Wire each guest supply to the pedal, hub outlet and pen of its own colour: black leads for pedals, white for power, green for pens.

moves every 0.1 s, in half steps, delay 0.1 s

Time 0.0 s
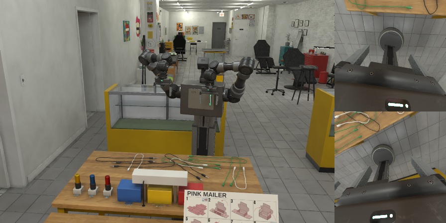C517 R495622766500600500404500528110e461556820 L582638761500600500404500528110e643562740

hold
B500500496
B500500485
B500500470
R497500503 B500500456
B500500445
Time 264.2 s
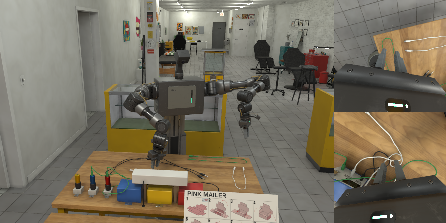C517 R484704645483597520577500564023e451603656 L643682703512599493449500414023e676592746

R449476558500478500500
R431498556502470499500
R415516554502464499500
R408528553502462499500
R404534555500460500500
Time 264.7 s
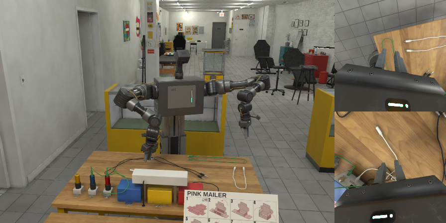C517 R469703657480597516561500579023e438600659 L643682703512599493449500414023e676592746

R408538553500460500500
R417536549500464500500e429530528
R428532539501470502500e435534527
R447522528501478502500
R466514518500486500500
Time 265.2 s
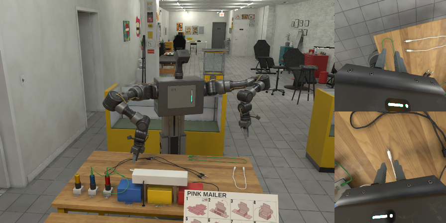C517 R447712670476597508533500595023e417607667 L643682703512599493449500414023e676592746

R484508509500492500500
hold
hold
hold
hold
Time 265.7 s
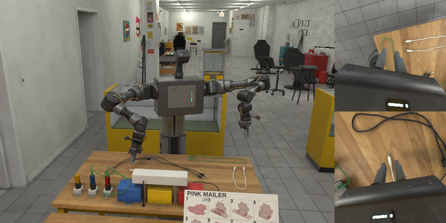C517 R445713671475597508529500596023e416608668 L643682703512599493449500414023e676592746

R500506500502502504500
R499516498501502508500
R501530497504502514500
R502540495506502517500
R502546495506502517500
R500548496505502515500
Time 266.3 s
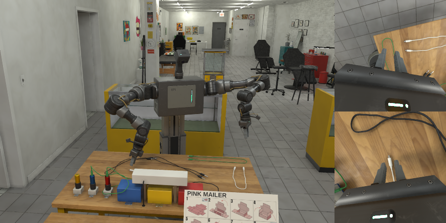C517 R445720670466593511531500595023e426615663 L643682703512599493449500414023e676592745

R499542498502502510500
R500532500501500506500
R500520500
R500512500
R500506500
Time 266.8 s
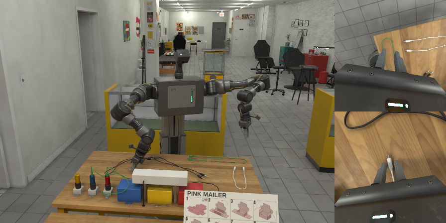C517 R445728670460591513532500595023e432621661 L643682703512599493449500414023e676592745

hold
hold
R500500500500500500477
hold
hold
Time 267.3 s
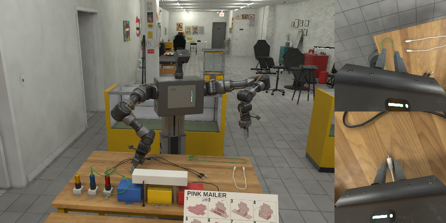C517 R445729670460591513531500595019e433621661 L643682703512599493449500414023e676592745

hold
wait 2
R500492500
R500484500500502500500
R504470494500504500500
R510456489500508500500
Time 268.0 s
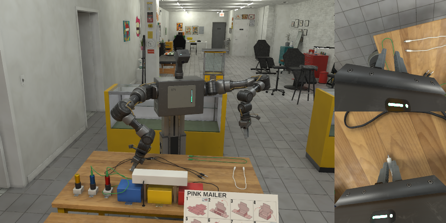C517 R445727669460591513532500595011e432619661 L643682703512599493449500414023e676592745

R519442478500514500500e505452496
R523438474500520500500
R527444472500526500500
R527454477500532500500
R523470483498538501500
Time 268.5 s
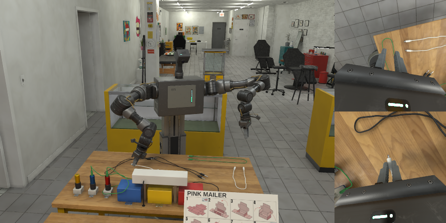C517 R449714665462591518544500590011e433610660 L643682703512599493449500414023e676592745

R519482489499540503500
R518490492499540503500e514484496
R518492492498542501500e510480498
R518492492498542501500
R519490494498542501500
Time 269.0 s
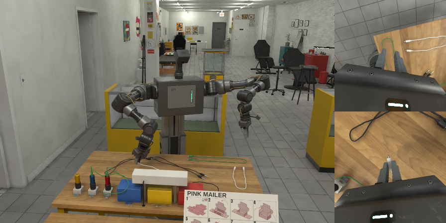C517 R455709661470591530575502567011e434606660 L643682703512599493449500414023e676592746

R517492494500542500500
R516492493500542500500
R518494492498542501500
R518492492499540503500
R520492491499542503500
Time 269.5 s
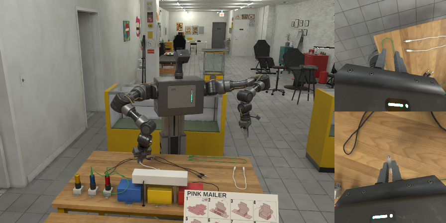C517 R459707659481591537592503539011e432607660 L643682703512599493449500414023e676592746

R518492492501542502500
R518494492500542500500
R518492492500542500500
R520492491498542501500
R520492491499542503500
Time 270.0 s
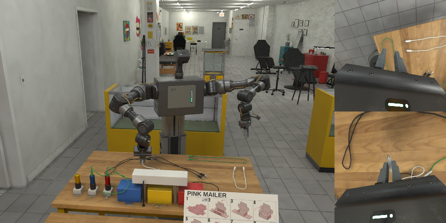C517 R465705657496591542600505499011e428609662 L643682703512599493449500414023e676592746

R520492491501540502500
R519492489501542502500
R519492489500542500500
R519492489500542500500e477500508
R519492489500542500500
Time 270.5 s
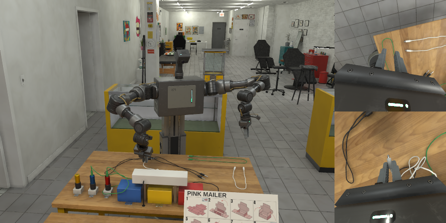C517 R469704654508591541594506467011e424611663 L643682703512599493449500414023e676592746

R518492487501542502500
R519492489501542502500
R518492487501542502500
R518492487501542502500
R518492487500540500500
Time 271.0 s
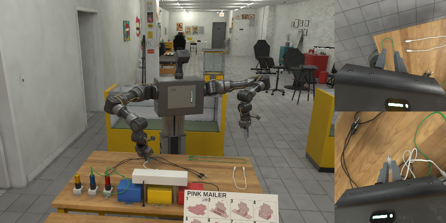C517 R474702651522591536576508436011e419612666 L643682703512599493449500414023e676592746

R518492487500540500500
R518492485500542500500
R517492484503542501500
R518492481503542501500
R518492481503542501500
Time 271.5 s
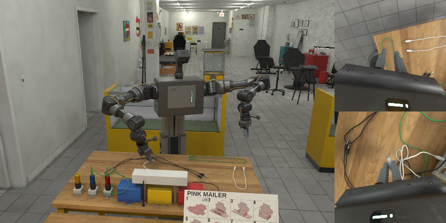C517 R479699647533591526545509411011e413615669 L643682703512599493449500414023e676592746

R518492481500542500500
R517492479500542500500
R517492479500542500500
R517492479502542499500
R515492480502542499500
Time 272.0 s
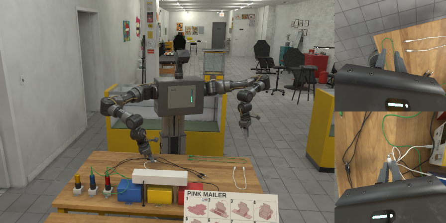C517 R483698643540591515514510401011e411617671 L643682703512599493449500414023e676592746

R514492478502542499500
R515492480500542500500
R515492480501542502500
R515492480503542501500
R517492479502540499500
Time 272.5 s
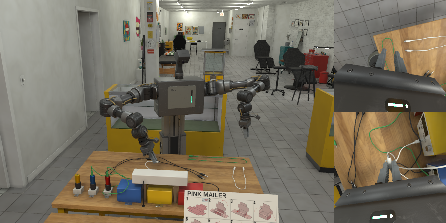C517 R487696637542591499474512404011e409619672 L643682703512599493449500414023e676592746

R514492478502542499500
R512492479500542500500
R512492479500542500500
R513492481501540497500e510498493
R513492481501542497500e512496492
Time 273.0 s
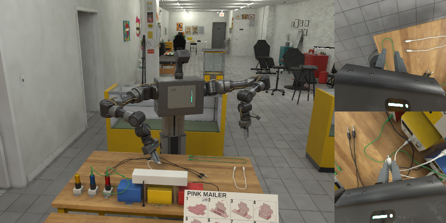C517 R490694631540591485441513420011e411620671 L643682703512599493449500414023e676592746

R513492481502542499500
R513494481502542499500
R512492479500542500500
R512492479500542500500
R512490479500542500500
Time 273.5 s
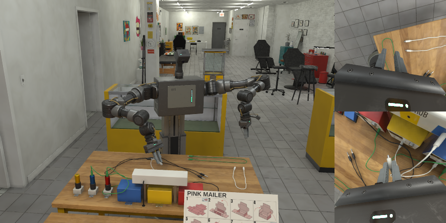C517 R493692627534590474419515443011e414619669 L643682703512599493449500414023e676592745

R511492480501542497500
R511492480501542497500
R511494480501542497500
R511496475500540500500e537490479
R506500471500536500500
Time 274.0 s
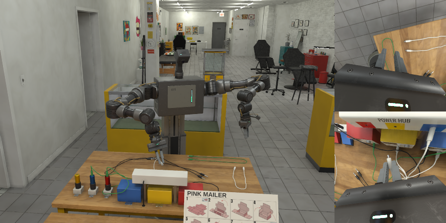C517 R496690621523590463403516480011e424619664 L643682703512599493449500414023e676592745

R502508462500532500500
R499516454499530498500
R496522453499524498500
R494522457500518500500
R495516465500512500500
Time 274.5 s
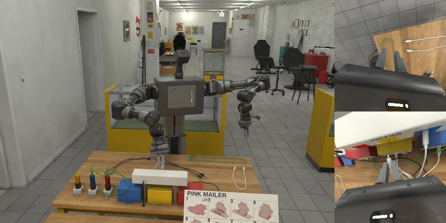C517 R496693611514590459402517505011e432620661 L643682703512599493449500414023e676592746

R496510477500508500500
hold
R499500498
hold
hold
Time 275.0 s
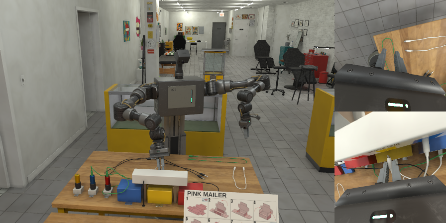C517 R496695607512590458402517510011e433621660 L643682703512599493449500414023e676592746

R500500491
R500500485
R500498485
R501498487
R500500489
R500500491
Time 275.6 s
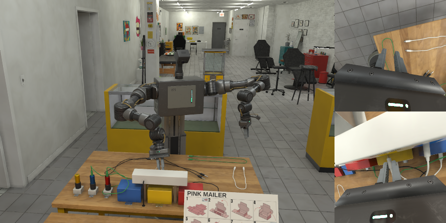C517 R496695604512590458402517510011e435621660 L643682703512599493449500414023e676592746

R500500489
R499500487
hold
hold
hold
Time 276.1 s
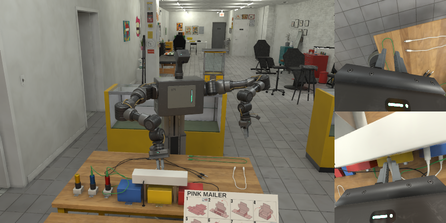C517 R495695602512591459402517510011e435621660 L643682703512599493449500414023e676592746

R499500487
R499500483
R498500481
R498500481
R499500483
hold
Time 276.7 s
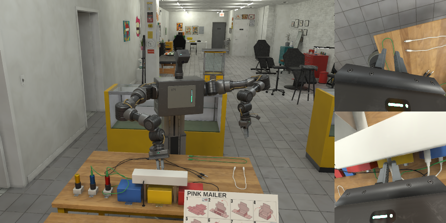C517 R495695601512591460402517509011e436621659 L643682703512599493449500414023e676592746

R499500483496502500500
hold
hold
R498500481
R498500477
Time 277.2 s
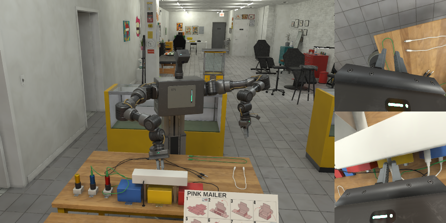C517 R495695601511591460402517510011e436621659 L643682704512599492449500414023e676592746

hold
R499500478
R498500486
R499500494e492492501
R500500500
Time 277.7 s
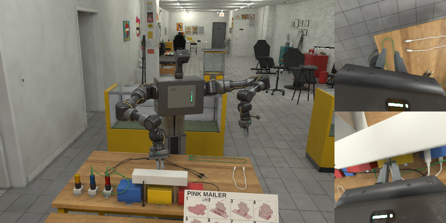C517 R495695601511591459402517510011e436621659 L643682703512599493449500414023e676592746

R499500503
R500498504
hold
hold
R502498504500500500512
hold
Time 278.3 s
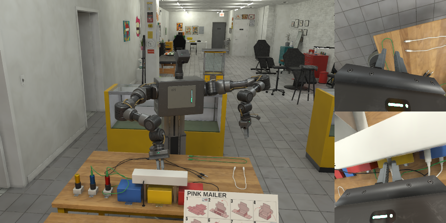C517 R495695601511590458402517510011e435620660 L643682703512599493449500414023e676592746

hold
hold
hold
hold
R500496504
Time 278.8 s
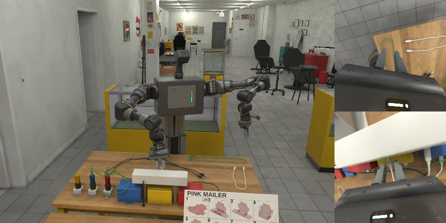C517 R495695602511590458402517510023e435620660 L643682703512599493449500414023e676592746

R500488511
R502478519
R504472529500498500500
R516474539503494501500
R528482551503490503500
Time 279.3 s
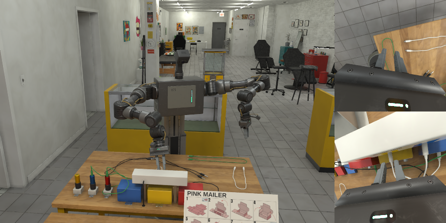C517 R497690607512590458402517508023e434618660 L643682703512599493449500414023e676592746

R545496561503486503500
R557510568504480505500
R567522575504476505500
R570530578505474506500e550512488
R573532579505474506500e560510488
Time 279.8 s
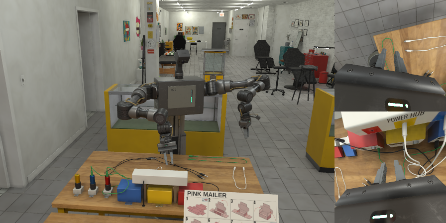C517 R509692622515592463401514494023e439619658 L643682703512599493449500414023e676592746

R575532578505472506500e567496487
R577532573505472506500e576496489
R580532565505470506500e578506493
R582536555504468509500e584518497
R586540544504466509500e586520501
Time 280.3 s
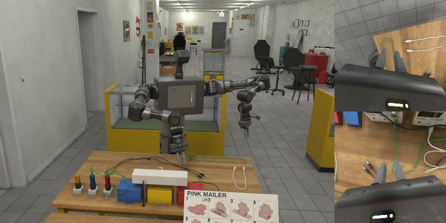C517 R531701641517594471406507467023e461621655 L643682703512599493449500414023e676592745

R591542536504466509500
R592542529504464509500
R585538523502466510500
R573532520501472508500
R552522514500480504500
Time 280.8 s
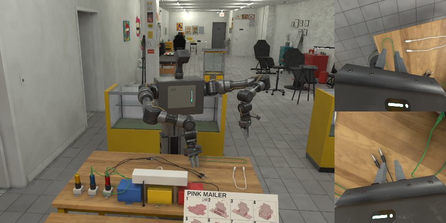C517 R552711648516596479418501442023e484626658 L643682703512599493449500414023e676592745

R533516509499486503500
R515508504
hold
hold
hold
R498506501499500498500
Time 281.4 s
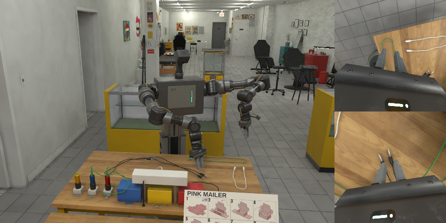C517 R557713649516597480422500437023e488627660 L643682703512599493449500414023e676592746

R498516501496500495500
R498530501490498492500e485520500
R500540500486498489500
R499548503485498487500
R499548503486498489500
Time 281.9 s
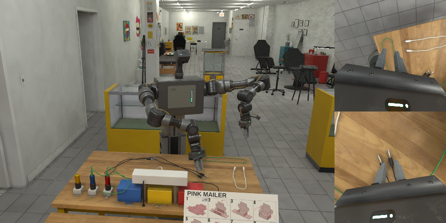C517 R557720649522594473423500436023e484634660 L643682703512599493449500414023e676592745

R498540501490498492500
R500530500
R500520500
R502512499
R500506500
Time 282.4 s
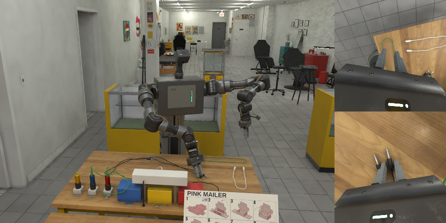C517 R557728649527591468423500436023e482640661 L643682703512599493449500414023e676592745

hold
hold
R500500500499500498477
hold
hold
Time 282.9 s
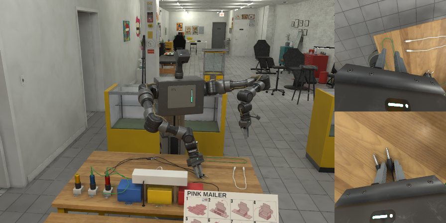C517 R557729649527591468423500436013e481640661 L643682703512599493449500414023e676592745

hold
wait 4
R500494500
R500486500
R498470496500502500500
R497458493502506499500e502468490
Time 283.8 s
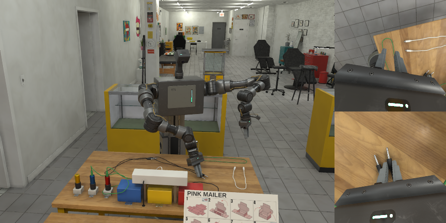C517 R557726649528591468423501436012e481639661 L643682703512599493449500414023e676592745

R496446486502512499500
R496440477502516499500
R496448471503524497500
R493462466504528494500
R492482462504532494500
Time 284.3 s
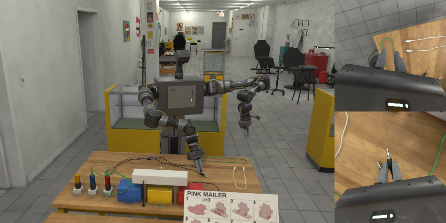C517 R556713644525591466414504449012e481631659 L643682703512599493449500414023e676592746

R490498458502536495500
R490510458501538493500
R492512458500538491500
R492512458500536491500
R490514458501536493500e504530509
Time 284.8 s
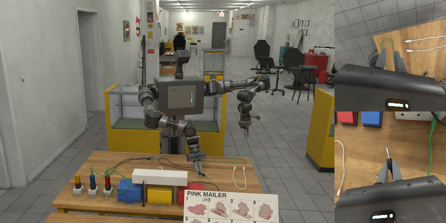C517 R553715633519590460403511479012e482634659 L643682703512599493449500414023e676592746

R491516456501534493500e503538512
R490518454499530494500e501540513
R492520449499524494500e503536512
R492522449498518496500e506532513
R494524452498514496500
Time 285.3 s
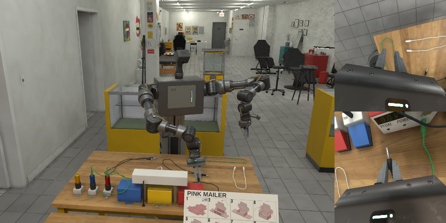C517 R551720621513589457401516503012e483643662 L643682703512599493449500414023e676592746

R494520459499510498500
R497514469499508498500
R500508480
R500504491499502498500
hold
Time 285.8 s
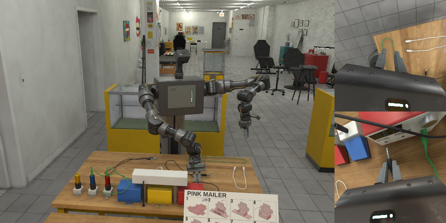C517 R551723614512589456402517509012e485644664 L643682703512599493449500414023e676592745

hold
hold
R497500493
R495502485
R496500482
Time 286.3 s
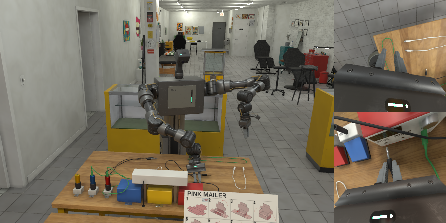C517 R550723613512589456402517509012e485644664 L643682703512599493449500414023e676592745

R499500487
R500500491
R500500491
R500498489
R500498491
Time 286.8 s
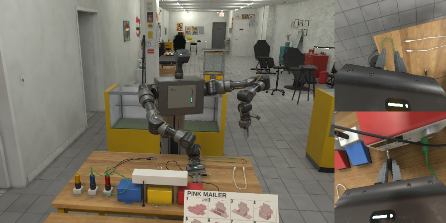C517 R550723610512589456402517509012e486644664 L643682703512599493449500414023e676592745

R499500494
hold
R498500501
hold
hold
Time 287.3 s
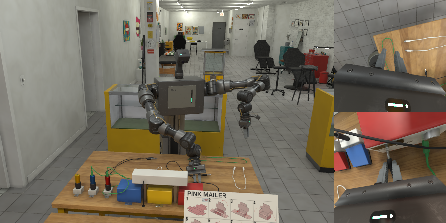C517 R550723609512589456402517509012e487644664 L643682703512599493449500414023e676592745

hold
R499500492
R497498484
R497498479
R497498475
R497500473
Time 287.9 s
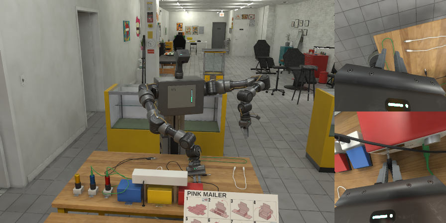C517 R550723606512589457402517509012e489643664 L643682703512599493449500414023e676592746

R497500473
R496500467
R496500462
hold
hold
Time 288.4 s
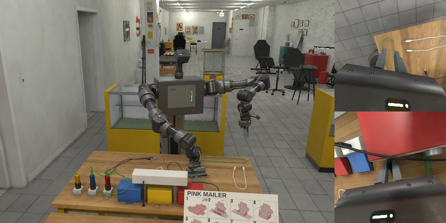C517 R549723603512590458402517509013e492642665 L643682703512599493449500414023e676592746

R497500479496502500500
hold
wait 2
R496500477
R497500475
hold
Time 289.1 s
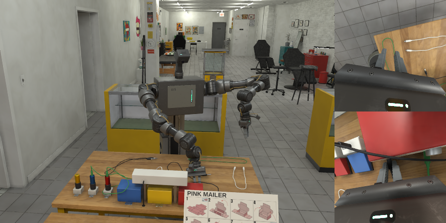C517 R549723603512590458402517509012e492642665 L643682704512599492449500414023e676592745

hold
R497500484
R499500492
R499500498
R499500503
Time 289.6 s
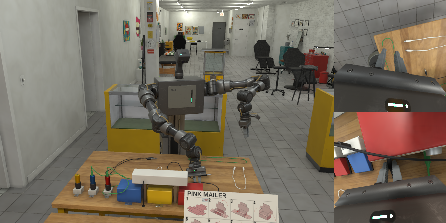C517 R549723603512590457402517509012e491642664 L643682703512599493449500414023e676592745

hold
R499498503
hold
hold
R499498503500500500511
hold
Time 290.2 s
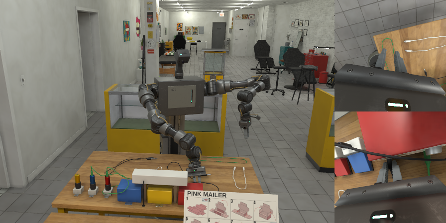C517 R549723603512589456402517509012e490643664 L643682703512599493449500414023e676592745

hold
hold
hold
hold
R501496506
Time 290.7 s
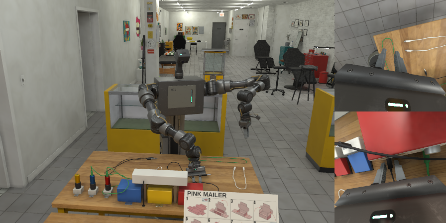C517 R549723603512589456402517509023e490643664 L643682703512599493449500414023e676592745

R501488513
R500476520
R498466525500498500500e476482487
R491456533500492500500
R482450539501486502500
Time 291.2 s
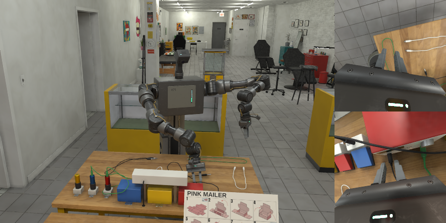C517 R549718608512589456402517508023e486641663 L643682703512599493449500414023e676592746

R468446541503478503500
R458446543505470502500
R448446541506464504500
R445446543506460504500
R445444543504458505500
